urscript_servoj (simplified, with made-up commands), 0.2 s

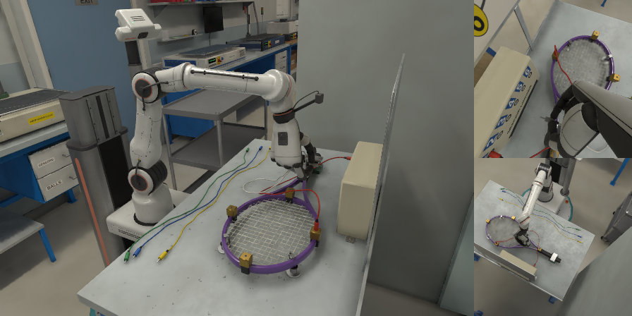R joints -10 7 88 -23 84 87, 648 144 138, 31 63 -71, 0 -75 -67, 0, tips 24 52 155, 26 77 157, 9 64 88, -14 61 79, -31 60 72. Torso joints 288. Base. Camera 870 -755 619, -43 79 -44, 89 46 -5
servoj([-0.1720, 0.1265, 1.5295, -0.4047, 1.4595, 1.5217])
rq_move(255)
set_thumb([0.024, 0.052, 0.155])
set_index([0.026, 0.077, 0.157])
set_middle([0.009, 0.064, 0.088])
set_ring([-0.014, 0.061, 0.079])
set_little([-0.031, 0.060, 0.072])
set_torso([0.288])
set_base([0.000, 0.000, 0.0000])

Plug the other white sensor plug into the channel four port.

servoj([-0.1684, 0.1685, 1.4944, -0.4043, 1.4613, 1.5263])
set_thumb([0.025, 0.057, 0.152])
set_index([0.027, 0.072, 0.154])
set_little([-0.030, 0.059, 0.072])
